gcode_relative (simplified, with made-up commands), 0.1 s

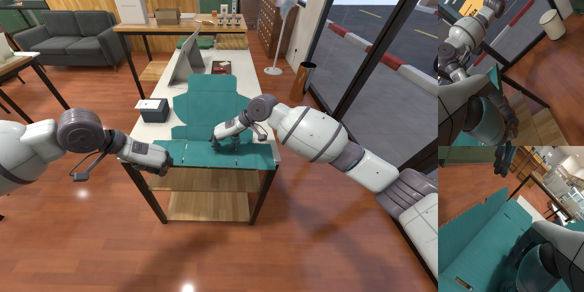R 725 -25 824, 18 2 -98, 4 100 3, 34, tips 21 31 153, 30 85 155, 5 85 154. L 556 202 891, 24 5 -97, -9 100 3, 0, tips 21 -51 153, 30 -66 155, 6 -64 155. Base. Head 0 47. Camera 219 -1 1374, 68 0 -73, 0 -100 0

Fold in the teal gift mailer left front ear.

T1 G91 G1 X0.0 Y0.0 Z0.0 A0.0 B0.0 C0.0 S39.3
T2 G91 G1 X4.2 Y8.0 Z-4.7 A-3.6 B0.9 C-0.7 S0.0
T2 M100 (thumb) 0.3 -1.2 -0.2
